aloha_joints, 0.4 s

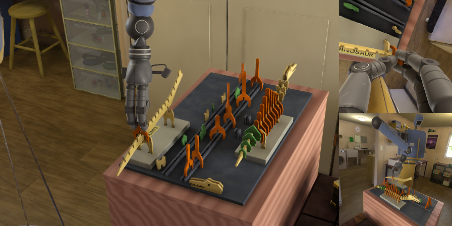R joints 105 38 -133 129 -77 -3 -67, 500 -337 129, -16 -35 -92, -43 -82 38, 0, tips 0 -7 174, 15 8 178, -15 3 176. Torso joints 841. Base. Camera 284 -1552 927, 20 82 -53, 96 -27 -5
[1.840, 0.663, -2.325, 2.251, -1.351, -0.053, -1.168, 0.00, 0.000, -0.007, 0.174, 0.015, 0.008, 0.178, -0.015, 0.003, 0.176, 0.841, 0.000, 0.000, 0.000]

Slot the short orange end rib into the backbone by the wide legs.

[1.833, 0.670, -2.315, 2.222, -1.353, -0.011, -1.093, 0.00, 0.000, -0.003, 0.173, 0.015, 0.004, 0.176, -0.015, -0.002, 0.174, 0.841, 0.000, 0.000, 0.000]
